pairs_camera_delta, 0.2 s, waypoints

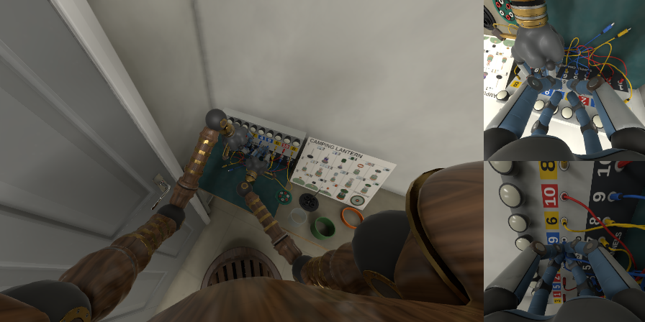R 138 -63 960, 44 -73 52, -63 16 76, 0, tips 0 -10 177, 13 -1 177, 1 10 179, -7 -1 177. L 16 -79 856, 40 27 88, -82 53 21, 19, tips 0 19 179, 20 0 179, 0 -19 179, -20 0 179. Base. Head -10 54. Camera 904, 0 -58 -81

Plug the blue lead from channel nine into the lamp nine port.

R: position x=+0 y=-1 z=+1 grip=-1 thumb thumb_x=+0 thumb_y=+12 thumb_z=-7 index index_x=-18 index_y=+1 index_z=-11 middle middle_x=-1 middle_y=-23 middle_z=-15 ring ring_x=+19 ring_y=+1 ring_z=-13 | L: position x=+0 y=+0 z=+0 rotation rx=+0.0 ry=+0.0 rz=-0.1 thumb thumb_x=+0 thumb_y=+0 thumb_z=+0 index index_x=+0 index_y=-1 index_z=+0 middle middle_x=+0 middle_y=+0 middle_z=+0 ring ring_x=+0 ring_y=+0 ring_z=+0 | base forward=+0 left=+0 turn_left=+0.0 | head pan=+0.0 tilt=-0.1
